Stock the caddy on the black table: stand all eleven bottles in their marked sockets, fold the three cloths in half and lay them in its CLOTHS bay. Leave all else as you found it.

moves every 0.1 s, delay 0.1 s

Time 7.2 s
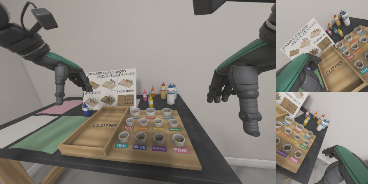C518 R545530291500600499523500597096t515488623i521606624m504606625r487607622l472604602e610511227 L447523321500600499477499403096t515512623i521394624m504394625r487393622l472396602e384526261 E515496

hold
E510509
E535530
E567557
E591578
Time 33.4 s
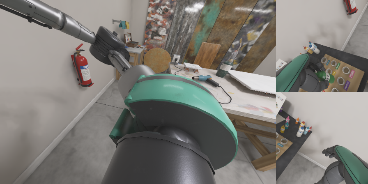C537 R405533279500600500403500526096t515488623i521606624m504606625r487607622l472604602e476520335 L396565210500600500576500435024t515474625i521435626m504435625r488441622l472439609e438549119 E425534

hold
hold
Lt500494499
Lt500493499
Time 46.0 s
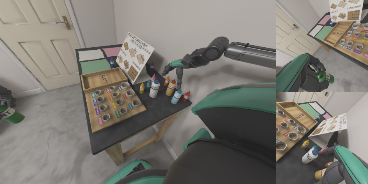C546 R548573345500600500450500587096t515488623i521606624m504606625r487607622l472604602e619520263 L411561283500600500517500401024t515474625i521436626m504435625r488441622l472439609e385545186 E465540

R489500513500506500500t500509501i500491501m500490500r500491500l500493504
R482501519500509501500t500511501i500489501m500488500r500488500l500491504
R478501524500511501500t500509500i500491500m500494500r500494500l501494503
R477502524500512500500t500509501i500497500r500495500l500496502
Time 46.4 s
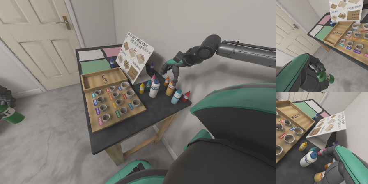C546 R543574350499600500458500591085t515497624i521596626m504597625r488598622l472597606e618520271 L411561283500600500517500401024t515474625i521436626m504435625r488441622l472439609e385545186 E465540

R479504523501512500500t500501500m500498500r500498500l500497501
R484511517501508501500t500504500i500498500m500499500r500496500
R489519511501505501500t500515500i500492501m500496500
R495526505t499500500i500498500
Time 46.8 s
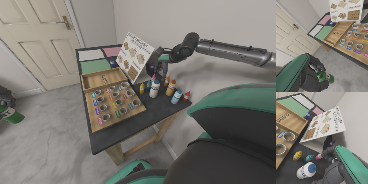C546 R534576359498600500472500596075t515503625i521593626m504594625r488593622l472592608e614525287 L411561283500600500517500401024t515474625i521436626m504435625r488441622l472439609e385545186 E465540

R499532501t500507500i500496500m500496500
R501532500t500492499i500502499m500499500l501498501
R501529500
R500521500l500499501
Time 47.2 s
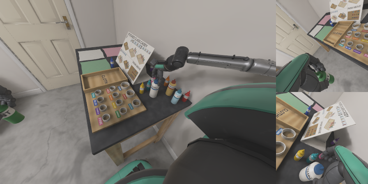C546 R533589360498600500474499597064t515510625i521588626m504590625r488591622l472592608e612526291 L411561283500600500517500401024t515474625i521436626m504435625r488441622l472439609e385545186 E465540

R500513499500500499500l500501500
hold
R500501500
hold
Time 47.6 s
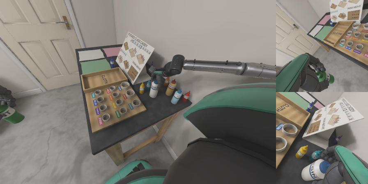C546 R533595360499600500474500597072t515503624i521590625m504590625r488591622l473592608e611527292 L411561283500600500517500401024t515474625i521436626m504435625r488441622l472439609e385545186 E465540

hold
Rt500504500i500496500m500497500r500497500l500496501
Rt500510500i500491500m500492500r500492500l500490501
Rt500513500i500487500m500488500r500488500l500487501
Rt500512500i500489500m500488500r500488500l500490500
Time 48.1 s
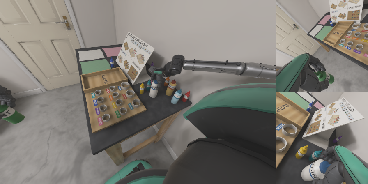C546 R533595360499600500474500597059t515510624i521583625m504585625r488585622l473584610e611527292 L411561283500600500517500401024t515474625i521436626m504435625r488441622l472439609e385545186 E465540

Rt500502500i500501500m500501500r500496500l500499500
Rt500506500i500501500m500504500
Rt501514498i500496499m500502499
Rt501517497i500492499m500498499
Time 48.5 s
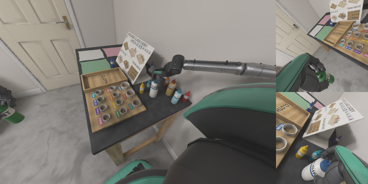C546 R533595360499600500474500597050t515516624i521580625m504582625r488579622l473580610e611527292 L411561283500600500517500401024t515474625i521436626m504435625r488441622l472439609e385545186 E465540

Rt501518497i500488499m500494499r500499500
Ri499485498m500492499r500494500l500495500
hold
Rt502518496l500496500
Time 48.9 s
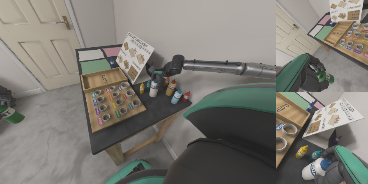C546 R533595360499600500474500597045t515519624i521579625m504579625r488575622l473577610e611527292 L411561283500600500517500401024t515474625i521436626m504435625r488441622l472439609e385545186 E465540

hold
R501499500
R500494500
R500487500
R500478500
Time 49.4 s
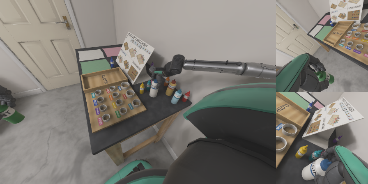C546 R533595360499600500474500597045t515519624i521578625m504579625r488573622l473575610e611527292 L411561283500600500517500401024t515474625i521436626m504435625r488441622l472439609e385545186 E465540

R500470499
R500463499
R499459499e503502496
R497459500
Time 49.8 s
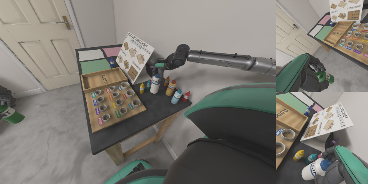C546 R533583360499600500474499597045t515519624i521578625m504579625r488573622l473575610e612525290 L411561283500600500517500401024t515474625i521436626m504435625r488441622l472439609e385545186 E465540

R494462501500500501500
R487469504499501501500
R479477506500502500500
R470486508500503500500
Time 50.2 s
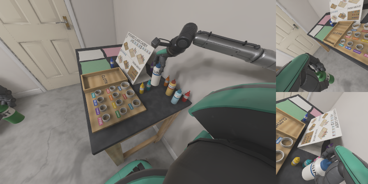C546 R530567361498600500475499597045t515519624i521578625m504579625r488573622l473575610e611528293 L411561283500600500517500401024t515474625i521436626m504435625r488441622l472439609e385545186 E465540

R463492510500504500500
R460496511500505500500
R459497511500504500500
R459497511500504500500
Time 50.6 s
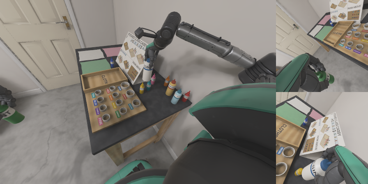C546 R516564365498600500480500598045t515519624i521578625m504579625r488573622l473575610e599535308 L411561283500600500517500401024t515474625i521436626m504435625r488441622l472439609e385545186 E465540

R459497511501504500500
R459498511501504500500
R460499511501504500500
R465506510500504500500e464504515
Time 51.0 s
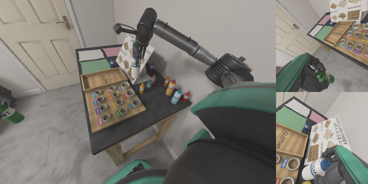C546 R498563370498600500486500599045t515519624i521578625m504579625r488573622l473575610e581542321 L411561283500600500517500401024t515474625i521436626m504435625r488441622l472439609e385545186 E465540

R471512508501503500500
R479521506501502500500
R486528504
R492528502
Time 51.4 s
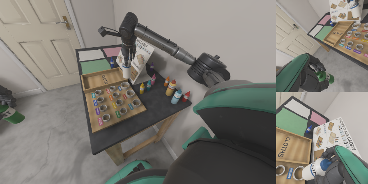C546 R485568373499600500491500600045t515519624i521578625m504579625r488573622l473575610e568545326 L411561283500600500517500401024t515474625i521436626m504435625r488441622l472439609e385545186 E465540

R496523501
R498517501
R498512500
R499507499
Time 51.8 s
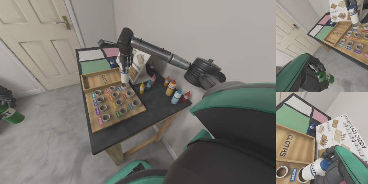C546 R482579374498600500491500600045t515519624i521578625m504579625r488573622l473575610e566548326 L411561283500600500517500401024t515474625i521436626m504435625r488441622l472439609e385545186 E465540

hold
hold
hold
R500498500
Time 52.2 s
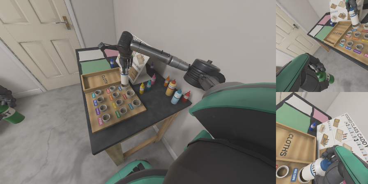C546 R482581374498600500491500600045t515519624i521578625m504579625r488573622l473575610e566549326 L411561283500600500517500401024t515474625i521436626m504435625r488441622l472439609e385545186 E465540

R500499500
R501503498501500500500
R501508496
R501509497501500499500
R501508498
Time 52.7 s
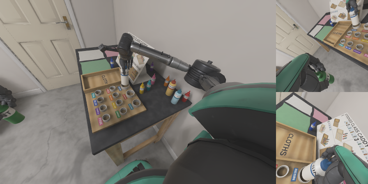C546 R482583374498600501491499600045t515519624i521578625m504579625r488573622l473575610e567550325 L411561283500600500517500401024t515474625i521436626m504435625r488441622l472439609e385545186 E465540

R500507499
R500508500
R500509500
R500509499
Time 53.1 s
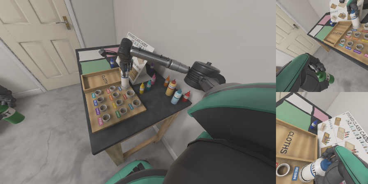C546 R482587373499600502491498600045t515519624i521578625m504579625r488573622l473575610e567551325 L411561283500600500517500401024t515474625i521436626m504435625r488441622l472439609e385545186 E465540

R500508500
R500506500
R501504500
R501503499
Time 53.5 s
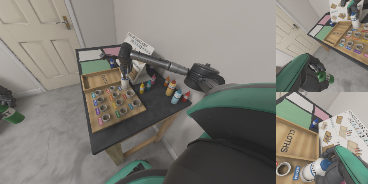C546 R482591374499600502491498600045t515519624i521578625m504578625r488573622l473575610e568553324 L411561283500600500517500401024t515474625i521436626m504435625r488441622l472439609e385545186 E465540

hold
hold
hold
R500503500t501509499i500493500m500498500
Rt500501500i500500501m500500501
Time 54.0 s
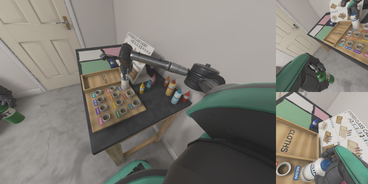C546 R482591374499600502491498600045t515518624i521578625m504578625r488573622l473575610e568553325 L411561283500600500517500401024t515474625i521436626m504435625r488441622l472439609e385545186 E465540

Rt500499500i500501500m500501500r500501500l500501500
Rt500499500i500501500m500502500r500502500l500502500
Rt500499500i500502500m500502500r500503500l500503500
Rt500498500i500503500m500503500r500504500l500504500
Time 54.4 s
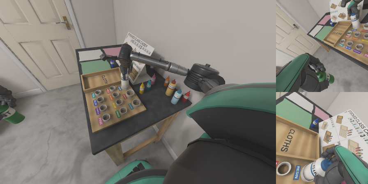C546 R482592373499600502491498600049t515516624i521580626m504580625r488574622l473577610e568553324 L411561283500600500517500401024t515474625i521436626m504435625r488441622l472439609e385545186 E465540

Rt500490500i500508500m500508500r500513500l500512500
Ri500506500m500506500
hold
Rt500498500l500501499
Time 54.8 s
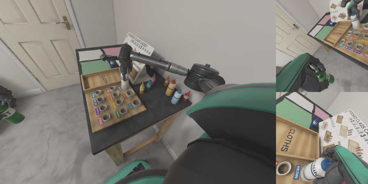C546 R482592373499600502491498600065t514507624i521587626m504587625r488587622l472588609e568553324 L411561283500600500517500401024t515474625i521436626m504435625r488441622l472439609e385545186 E465540

hold
hold
hold
R500492500e501493502
R500483500e502492502
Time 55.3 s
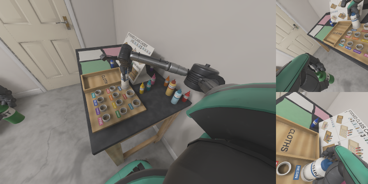C546 R482592373499600502491498600066t514506624i521587626m504587625r488588622l473586610e568553324 L411561283500600500517500401024t515474625i521436626m504435625r488441622l472439609e385545186 E465540

R501474500l499504499e500492502
R501468499e498490503
R502461499
R505460499
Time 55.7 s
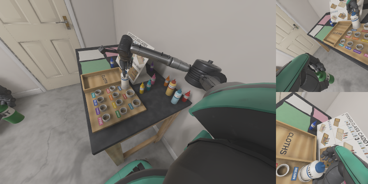C546 R482582373499600502491498600066t514506624i521587626m504587625r488588622l472588609e567549325 L411561283500600500517500401024t515474625i521436626m504435625r488441622l472439609e385545186 E465540

R515467498500502501500
R526478497500504500500
R538490496499505500500
R545498496499506500500
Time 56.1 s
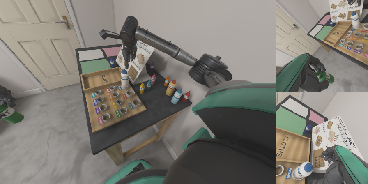C546 R489568373499600502494498600066t514506624i521587626m504587625r488588622l472590609e571544325 L411561283500600500517500401024t515474625i521436626m504435625r488441622l472439609e385545186 E465540

R548501495499507500500
R548502495500507500500
R548502495500506500500
R548502495499506500500
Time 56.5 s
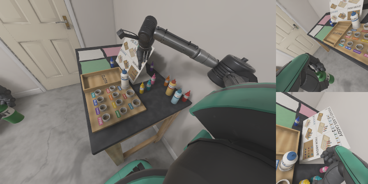C546 R508568371498600502504498600066t514506624i521587626m504587625r488588622l472590609e587541317 L411561283500600500517500401024t515474625i521436626m504435625r488441622l472439609e385545186 E465540

R548502495499507500500
R548502495499507499500
R548501495500506499500
R548501495500506500500
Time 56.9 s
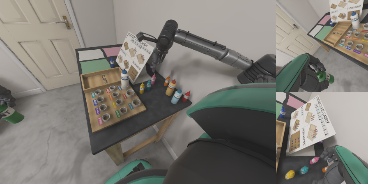C546 R529569369499600501513499599066t514506624i521587626m504587625r488588622l472590609e603534305 L411561283500600500517500401024t515474625i521436626m504435625r488441622l472439609e385545186 E465540

R548501494499507500500
R548503494499507500500e518483464
R545506495500506500500e514488467
R540510496500506500500
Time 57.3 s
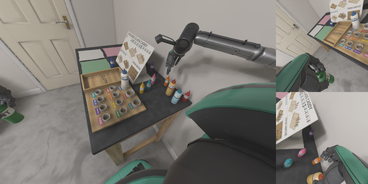C546 R550570367499600500523500597066t514506624i521587626m504587625r488588622l472590609e613525289 L411561283500600500517500401024t515474625i521436626m504435625r488441622l472439609e385545186 E465540

R529520497
R518531498499502499500
R508538500500501499500
R502541501
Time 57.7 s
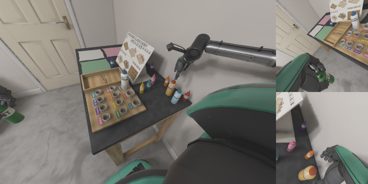C546 R563579366499600500529500596066t514506624i521587626m504587625r488588622l472590609e616521280 L411561283500600500517500401024t515474625i521436626m504435625r488441622l472439609e384545186 E465540

R500537500
R500530500
R500520500
R500511500
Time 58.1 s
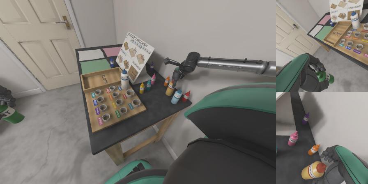C546 R563595366499600500529500596066t514506624i521587626m504587625r488588622l472590609e615522283 L411561283500600500517500401024t515474625i521436626m504435625r488441622l472439609e385545186 E465540

R500505500
R500501500
hold
hold
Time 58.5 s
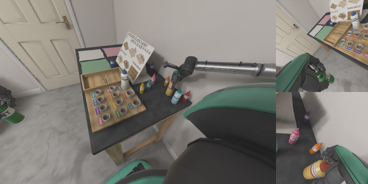C546 R563598366499600500529500596066t514506624i521587626m504587625r488588622l472590609e615522284 L411561283500600500517500401024t515474625i521436626m504435625r488441622l472439609e385545186 E465540

hold
hold
R500499500
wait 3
Rt501506500i500496500m500494500r500495500l500496500
Rt501512500i500490500m500489500r500489500l500490500
Rt500512500i500489500m500488500r500488500l500489500
Rt500510500i500489500m500494500r500494500l500491500
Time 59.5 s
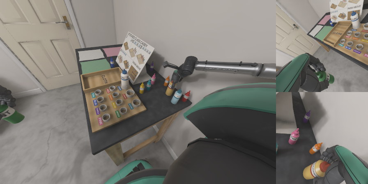C546 R563598366499600500529500596050t515514624i521580626m504579625r488580622l472581609e615522284 L411561283500600500517500401024t515474625i521436626m504435625r488441622l472439609e385545186 E465540

Rt500498500i500494500m500495500r500495500l500496500
Rt500499500i500499500m501500500r500495500l500495500
Rt501508499i500497499m500499500
Rt501516497i500493498m500498499
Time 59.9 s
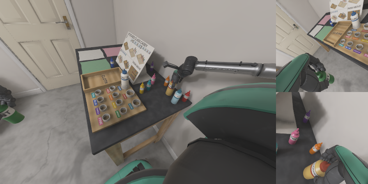C546 R563598366499600500529500596043t515516624i521574626m504574625r488572622l472574609e615522284 L411561283500600500517500401024t515474625i521436626m504435625r488441622l472439609e385545186 E465540

Rt501517497i499492498m500496499
Rt501518497i499488498m500493499r500499500
Ri499487498r500496500l500497500
hold
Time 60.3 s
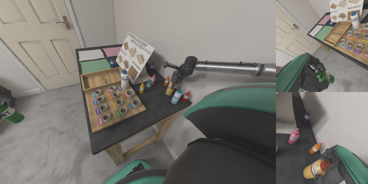C546 R563598366499600500529500596039t515520624i521574625m504573625r488570622l472572609e615522284 L411561283500600500517500401024t515474625i521436626m504435625r488441622l472439609e385545186 E465540

Rt501516497i500489498
R501496500t501513498i500492499m501496499
R501491500t500511498i500493499
R500482500t500509499i500494499
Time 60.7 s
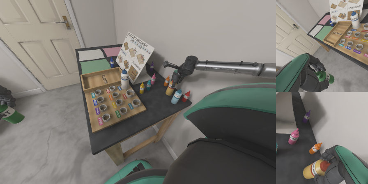C546 R564597366499600500529500596039t515519624i521574626m504573626r488567622l472570609e615522284 L411561283500600500517500401024t515474625i521436626m504435625r488441622l472439609e385545186 E465540

R499475499t500507499m500497499
R499466499t500506499i499495499
R499458499e503500492
R498456499
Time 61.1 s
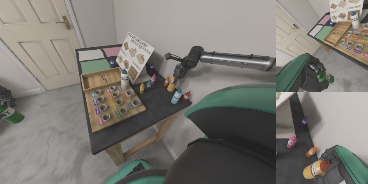C546 R563585366499600501529500596040t515518625i521573626m504573625r488567622l472569609e615521281 L411561283500600500517500401024t515474625i521436626m504435625r488441622l472439609e385545186 E465540

R494459499t501509499i500494499
R487467498t501510498
R476477497499501501500
R466487495499502501500
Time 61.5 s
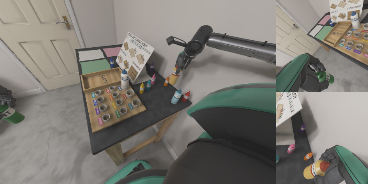C546 R559569366499600500529500596040t515518624i521573626m504573625r488567622l472569609e615522281 L411561283500600500517500401024t515474625i521436626m504435625r488441622l472439609e385545186 E465540

R459494494500502500500t501511499i500493499m500496499
R455498494t501512498i499492498
R453500494500502500500
R454500493500502500500
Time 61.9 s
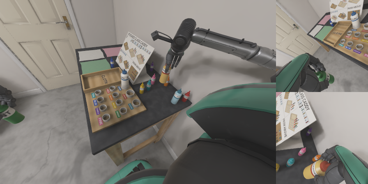C546 R542567363499600500532500595039t515519624i521573625m504573625r488567622l472569609e610527294 L411561283500600500517500401024t515474625i521436626m504435625r488441622l472439609e385545186 E465540

R454500493500502500500t501511498i500493499
R454499493500502500500
R454499493500502500500
R454500493500502500500e457517531
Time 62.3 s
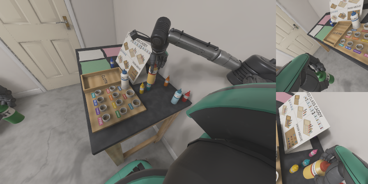C546 R522567359499600500535500594039t515519624i521573625m504573625r488567622l472569609e597538311 L411561283500600500517500401024t515474625i521436626m504435625r488441622l472439609e385545186 E465540

R454500493e457509527
R455500493500501500500e458497523
R457501493500502500500e461488519
R464507495e470486513
